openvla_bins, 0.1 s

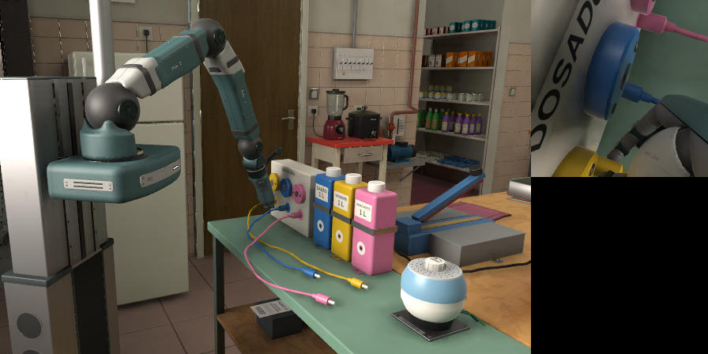R 13 84 1548, 11 39 91, 20 89 -41, 4, tips 17 33 123, 17 60 125, 7 45 63. Base. Camera 488, 1 -98 -22

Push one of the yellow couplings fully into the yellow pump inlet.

129 127 129 128 128 128 0 128 128 128 128 128 128 128 128 128 128 128 128
